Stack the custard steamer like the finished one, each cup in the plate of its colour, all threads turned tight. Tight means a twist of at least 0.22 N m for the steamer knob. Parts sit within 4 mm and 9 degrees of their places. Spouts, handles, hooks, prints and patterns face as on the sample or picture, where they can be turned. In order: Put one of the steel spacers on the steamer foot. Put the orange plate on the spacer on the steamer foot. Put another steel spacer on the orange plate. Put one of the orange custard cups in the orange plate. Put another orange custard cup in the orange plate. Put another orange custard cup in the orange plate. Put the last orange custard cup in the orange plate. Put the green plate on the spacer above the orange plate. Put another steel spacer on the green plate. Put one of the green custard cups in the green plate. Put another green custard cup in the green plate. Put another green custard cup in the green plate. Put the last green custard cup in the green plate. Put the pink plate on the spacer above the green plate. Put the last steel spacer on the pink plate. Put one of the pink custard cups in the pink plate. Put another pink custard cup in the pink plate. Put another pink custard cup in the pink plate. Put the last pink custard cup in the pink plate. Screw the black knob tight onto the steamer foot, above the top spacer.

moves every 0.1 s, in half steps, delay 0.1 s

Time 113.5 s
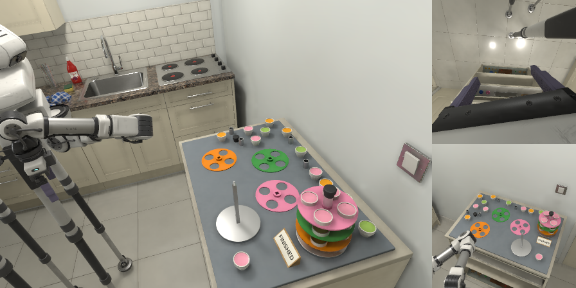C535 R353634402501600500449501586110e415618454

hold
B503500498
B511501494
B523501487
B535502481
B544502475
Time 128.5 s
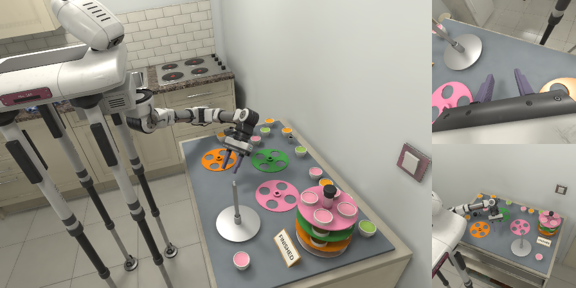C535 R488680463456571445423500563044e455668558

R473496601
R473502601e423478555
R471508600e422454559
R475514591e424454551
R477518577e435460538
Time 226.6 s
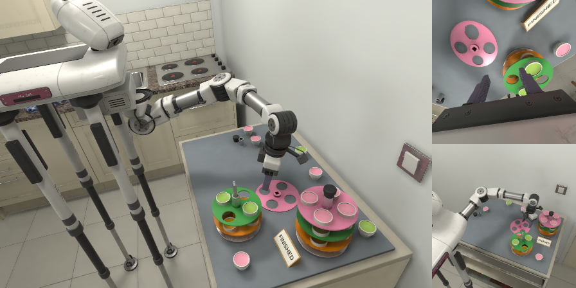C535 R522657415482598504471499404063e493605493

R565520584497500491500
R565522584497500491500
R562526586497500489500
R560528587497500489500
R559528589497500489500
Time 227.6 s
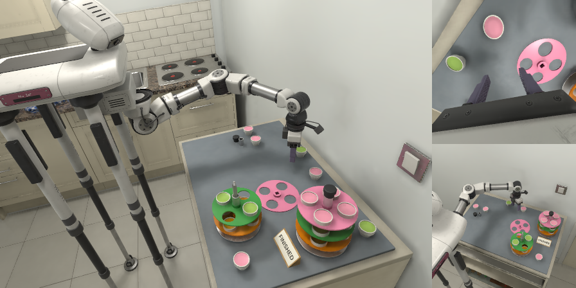C535 R556672463499600499472499404063e489612522

R550536590
R547536587
R543536579
R538536571
R529528554
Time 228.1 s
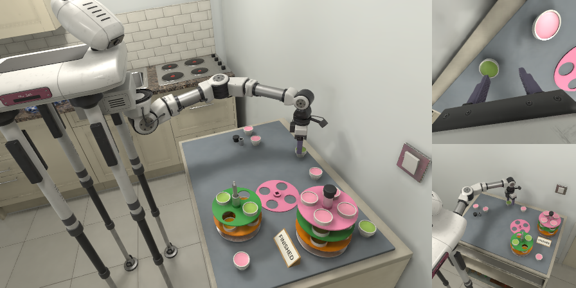C535 R570683488500600499472499404063e488621528

R518520535
R510510516
hold
hold
hold
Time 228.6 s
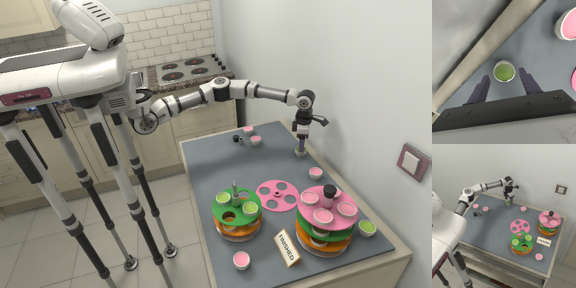C535 R573685492500600499472499404063e489623527

R500510500
R500522500
R500524500
R500520500500500500460
R500514500500500500460
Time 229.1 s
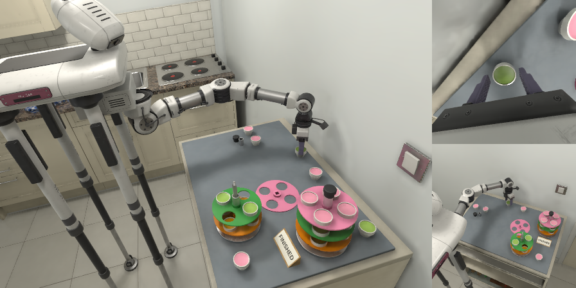C535 R573689492500600499472499404063e489624527

R500508500500500500460
R500504500500500500460
R500502500500500500490
R500502500500500500490
R500502500500500500490
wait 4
R500490500
R499474497
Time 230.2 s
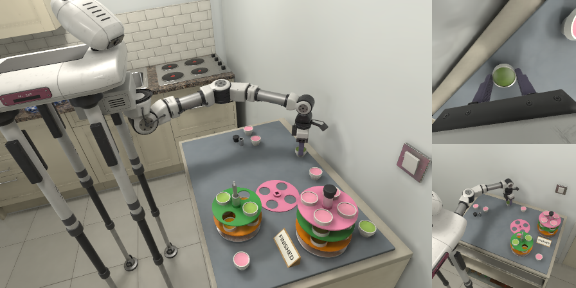C535 R573690492500600499472499404048e489625527

R495448490
R490430480
R483422463
R474424445500498500500
R465434427500496500500
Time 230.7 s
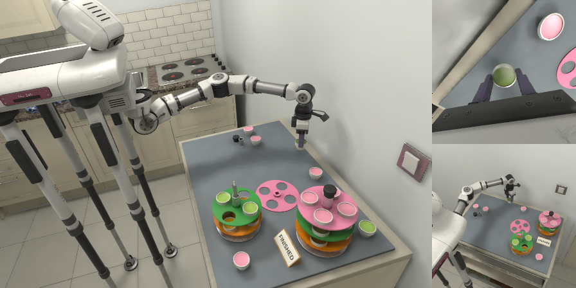C535 R570674486501600499472499404048e488618527

R459448419500492500500
R457460412500484500500
R454468409499480502500
R454474409499476502500
R452480409500472500500
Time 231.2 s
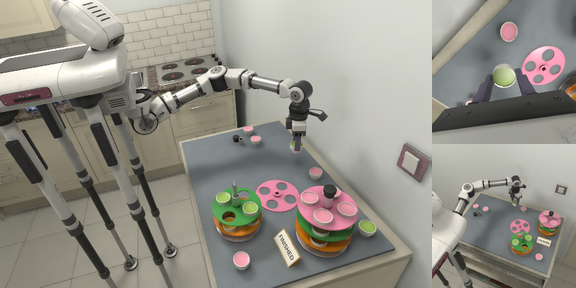C535 R558662463501600499485499401048e488609523

R450484408500472500500
R450486408500472500500
R450488408500470500500
R450490408500470500500
R448490409499470502500
